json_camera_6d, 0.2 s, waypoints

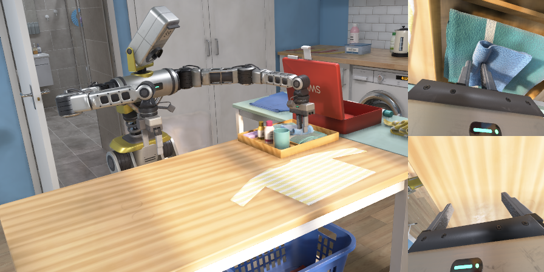R -186 39 1538, 8 95 31, 52 23 -82, 110. L 438 -31 1875, 10 96 27, -51 -19 84, 23. Base. Camera 650, -7 -95 -32
{"right": {"position": [-0.186, 0.039, 1.538], "rotation": [0.850, -0.227, 0.475, 0.520, 0.231, -0.822], "gripper": 0.110}, "left": {"position": [0.438, -0.031, 1.875], "rotation": [-0.855, 0.222, -0.469, -0.509, -0.187, 0.840], "gripper": 0.023}, "base": [0.000, 0.000, 0.000]}

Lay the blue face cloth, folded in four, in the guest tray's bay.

{"right": {"position": [-0.186, 0.039, 1.538], "rotation": [0.850, -0.227, 0.475, 0.520, 0.231, -0.822], "gripper": 0.110}, "left": {"position": [0.438, -0.030, 1.876], "rotation": [-0.854, 0.219, -0.471, -0.511, -0.185, 0.840], "gripper": 0.030}, "base": [0.000, 0.000, 0.000]}
